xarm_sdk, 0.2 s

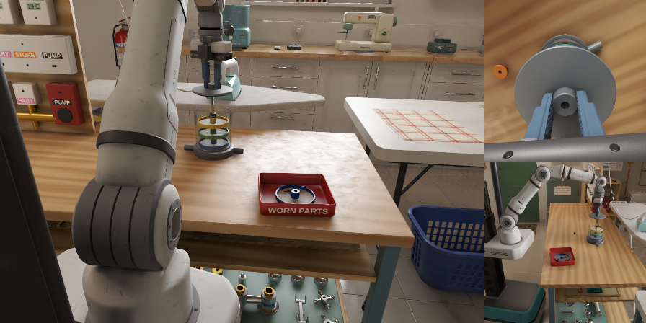R 668 141 217, 1 0 -100, -17 -99 0, 25. Base. Camera -239 -246 431, 86 28 -43, 31 -95 2
arm.set_servo_cartesian([668.3, 140.5, 216.8, 180.0, -0.3, -9.8])
arm.set_gripper_position(196)
base.move(0.0, 0.0, 0.0)

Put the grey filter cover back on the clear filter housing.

arm.set_servo_cartesian([668.3, 139.6, 212.5, 180.0, -0.3, -9.8])
arm.set_gripper_position(2)
base.move(0.1, 0.0, 0.0)
